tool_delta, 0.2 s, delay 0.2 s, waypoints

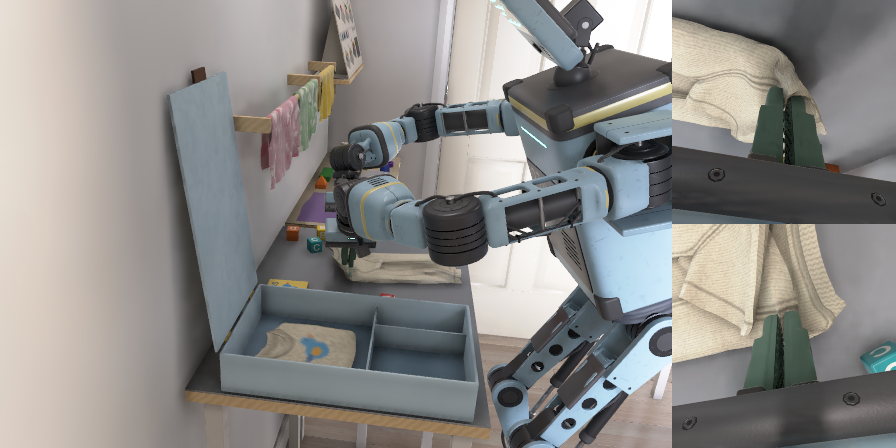R 48 598 1343, 2 91 -42, -100 0 -5, 3. L 48 597 1228, -2 91 42, -100 -1 -4, 4. Base. Camera 648, 1 38 92, 100 -4 0

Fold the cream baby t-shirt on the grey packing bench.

R504477485501500500501 L494478486501500500502 B500499500
